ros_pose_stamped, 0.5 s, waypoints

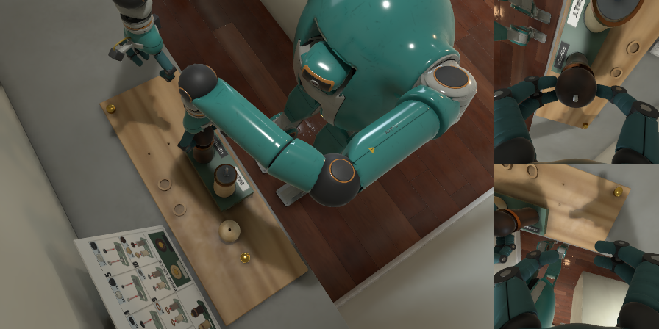R 497 -187 234, -2 7 -100, 33 -94 -7, 48, tips 0 -33 129, 12 32 130, -12 32 130. L 470 -14 161, -1 -1 -100, 94 34 -1, 48, tips 0 33 132, 12 -33 132, -12 -31 131. Base. Camera 647 326 1010, -25 -24 -94, -84 54 9
right_pose: {position: {x: 0.4966, y: -0.1866, z: 0.2341}, orientation: {x: -0.985, y: -0.169, z: 0.005, w: 0.037}}
right_gripper: {position: 0.0475}
right_thumb: {thumb_x: 0.0000, thumb_y: -0.0330, thumb_z: 0.1292}
right_index: {index_x: 0.0115, index_y: 0.0317, index_z: 0.1302}
right_middle: {middle_x: -0.0115, middle_y: 0.0316, middle_z: 0.1300}
left_pose: {position: {x: 0.4695, y: -0.0139, z: 0.1614}, orientation: {x: -0.574, y: -0.819, z: 0.006, w: 0.003}}
left_gripper: {position: 0.0477}
left_thumb: {thumb_x: 0.0000, thumb_y: 0.0329, thumb_z: 0.1318}
left_index: {index_x: 0.0115, index_y: -0.0325, index_z: 0.1316}
left_middle: {middle_x: -0.0115, middle_y: -0.0313, middle_z: 0.1314}
base: {forward: 0.0000, left: 0.0000, turn_left: 0.000}

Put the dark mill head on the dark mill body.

right_pose: {position: {x: 0.5063, y: -0.1937, z: 0.2183}, orientation: {x: -0.969, y: -0.245, z: 0.007, w: 0.035}}
right_gripper: {position: 0.0412}
right_thumb: {thumb_x: 0.0000, thumb_y: -0.0280, thumb_z: 0.1297}
right_index: {index_x: 0.0115, index_y: 0.0285, index_z: 0.1303}
right_middle: {middle_x: -0.0115, middle_y: 0.0283, middle_z: 0.1301}
left_pose: {position: {x: 0.4695, y: -0.0140, z: 0.1604}, orientation: {x: -0.574, y: -0.819, z: -0.002, w: 0.000}}
left_gripper: {position: 0.0499}
left_thumb: {thumb_x: 0.0000, thumb_y: 0.0347, thumb_z: 0.1338}
left_index: {index_x: 0.0115, index_y: -0.0342, index_z: 0.1337}
left_middle: {middle_x: -0.0115, middle_y: -0.0330, middle_z: 0.1336}
base: {forward: -0.0002, left: -0.0004, turn_left: 0.000}
